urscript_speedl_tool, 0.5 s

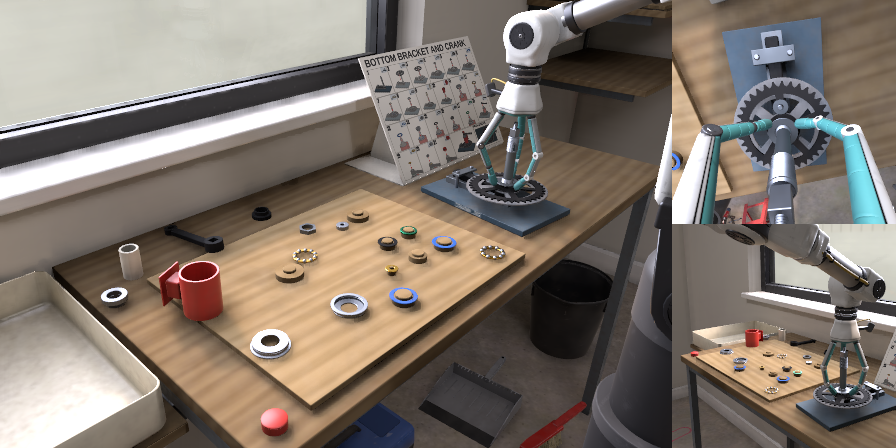R 355 469 1103, 0 100 0, 100 0 2, 39, tips 0 -27 199, 23 12 199, -22 12 199. Base. Camera 532, 0 46 89, 100 0 0

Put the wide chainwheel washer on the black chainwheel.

speedl(in_tool([0.002, 0.000, 0.003, 0.00, 0.00, 0.00]), a=5)
rq_move(197)
set_thumb([0.000, -0.019, 0.004])
set_index([0.016, 0.012, 0.005])
set_middle([-0.016, 0.013, 0.005])
set_base([0.000, 0.000, 0.000])
